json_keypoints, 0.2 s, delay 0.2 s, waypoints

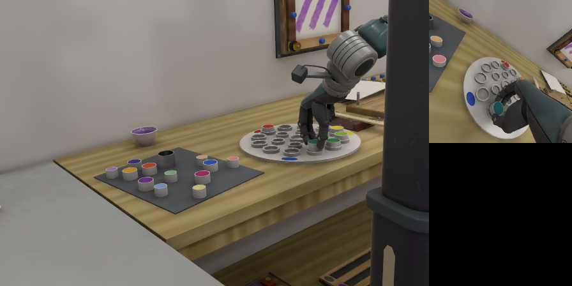R 354 -153 37, 0 1 -100, 100 -9 0, 23, tips 15 28 124, 24 66 125, 7 66 125, -10 42 56, -22 42 51. Base. Camera -471 439 372, 87 -37 -31, -41 -91 -7
{"arm": {"points": [353.2, -153.3, 156.8, 332.0, -150.7, 36.8, 375.1, -154.4, 36.9], "thumb": [15.4, 28.0, 124.1], "index": [24.4, 66.4, 125.2], "middle": [6.6, 66.1, 125.3], "ring": [-10.0, 42.2, 56.2], "little": [-21.9, 41.8, 50.6]}, "base": [0.0, 0.0, 0.000]}

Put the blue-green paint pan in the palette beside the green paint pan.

{"arm": {"points": [352.4, -152.7, 150.0, 330.5, -150.0, 29.9, 375.8, -153.9, 30.2], "thumb": [15.6, 26.7, 124.2], "index": [24.2, 67.3, 125.2], "middle": [7.1, 68.0, 125.3], "ring": [-9.9, 41.3, 56.1], "little": [-21.2, 41.0, 50.8]}, "base": [-0.2, -0.8, 0.000]}
